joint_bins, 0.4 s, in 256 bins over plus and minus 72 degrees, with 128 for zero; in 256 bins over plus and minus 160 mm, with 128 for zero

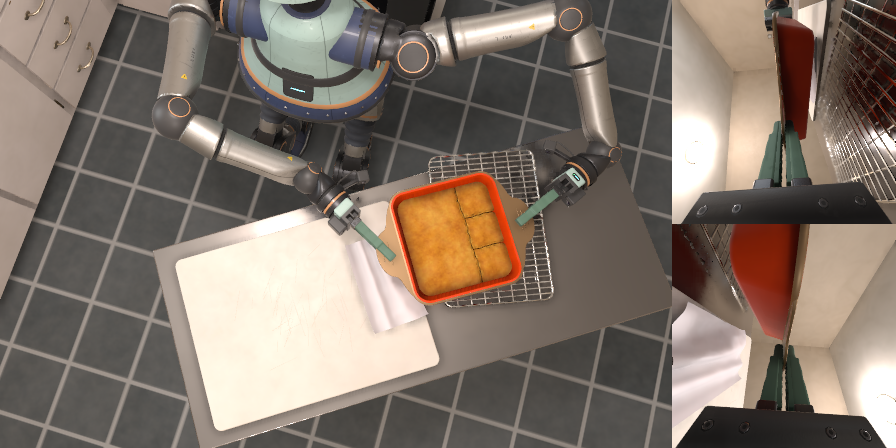R joints 102 -8 -111 87 -21 -35 -140, 462 296 119, 47 88 1, 0 -1 100, 3. L joints 50 122 -86 89 -149 -76 -30, 319 534 122, 82 -58 0, 0 0 -100, 4. Torso joints 249. Camera 631 234 1251, -17 -5 -98, -28 96 0

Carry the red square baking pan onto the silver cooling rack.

126 109 127 121 138 116 121 1 131 122 114 101 128 104 129 3 128
